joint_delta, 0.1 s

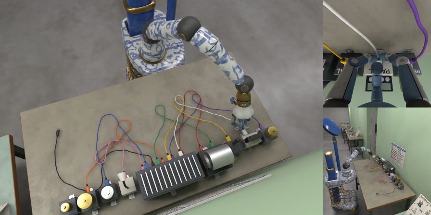R joints -17 39 16 82 -44 37 -3, 672 249 42, 55 0 -84, 41 87 27, 12, tips 0 -7 143, 12 7 146, 17 -10 96. Torso joints 402. Base. Camera 855 -258 1086, -37 15 -92, 34 94 2

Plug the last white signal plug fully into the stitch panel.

R500501500498500500499488t500509493i481489491m500500500 B500500500
